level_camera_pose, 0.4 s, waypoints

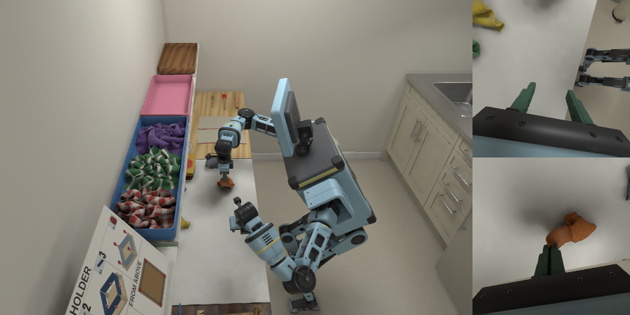R -40 1227 1371, 2 100 -1, -3 1 100, 3. L 42 1157 971, -5 91 42, 99 0 13, 60. Base. Camera 1348, 1 62 78, 100 -2 0
R490807593502600499497501600003 L511789493495591542599500513060 B500500500

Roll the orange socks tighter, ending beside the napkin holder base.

R489803581502600499497501600005
